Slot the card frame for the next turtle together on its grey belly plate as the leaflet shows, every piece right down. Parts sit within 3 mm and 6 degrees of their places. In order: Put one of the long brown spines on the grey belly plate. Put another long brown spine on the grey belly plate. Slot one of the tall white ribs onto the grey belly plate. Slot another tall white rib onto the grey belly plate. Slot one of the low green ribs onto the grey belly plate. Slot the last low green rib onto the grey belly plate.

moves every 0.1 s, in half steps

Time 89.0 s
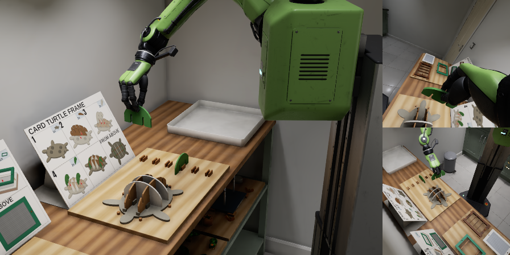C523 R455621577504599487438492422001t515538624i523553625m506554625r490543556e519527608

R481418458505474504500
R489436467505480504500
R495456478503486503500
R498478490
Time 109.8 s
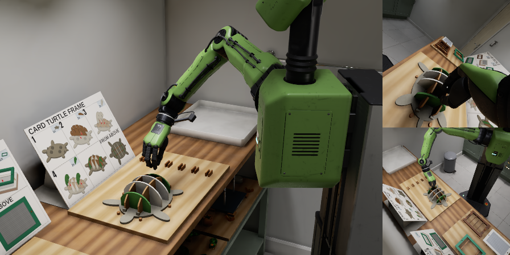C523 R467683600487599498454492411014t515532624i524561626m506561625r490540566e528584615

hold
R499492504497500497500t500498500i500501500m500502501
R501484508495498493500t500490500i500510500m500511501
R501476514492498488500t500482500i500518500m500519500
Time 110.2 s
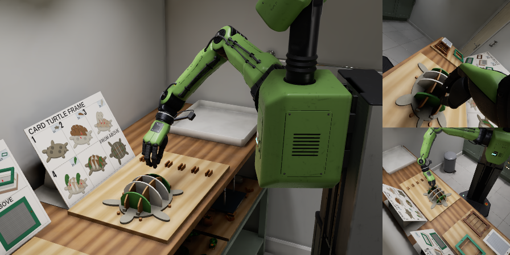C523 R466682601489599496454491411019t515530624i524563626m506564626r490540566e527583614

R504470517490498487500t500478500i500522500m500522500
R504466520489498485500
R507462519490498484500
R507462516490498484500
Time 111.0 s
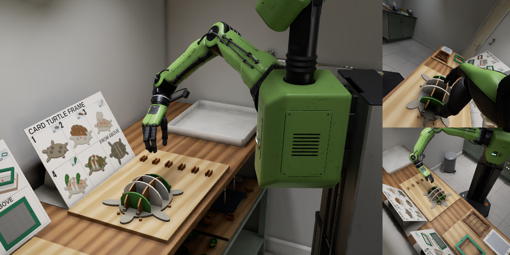C523 R469669607509598483455489411062t515508624i524585626m507585626r490540566e522580612

hold
R500500500500500500500
hold
hold
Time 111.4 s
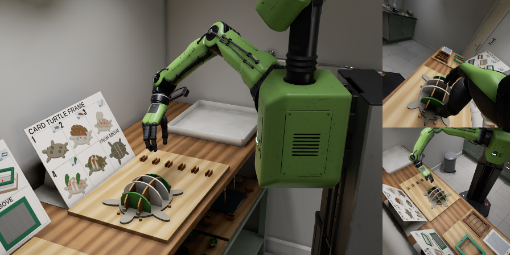C523 R469668607509598483455489411062t515508624i524585626m507585626r490540566e521580612

hold
hold
hold
hold
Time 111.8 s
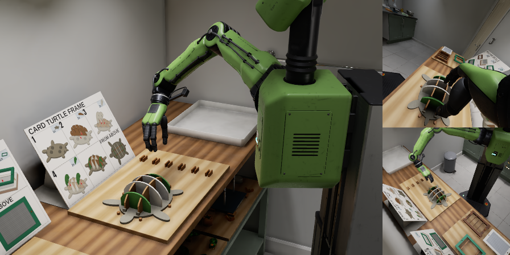C523 R469668607509598483455489411062t515508624i524585626m507585626r490540566e521580612

done
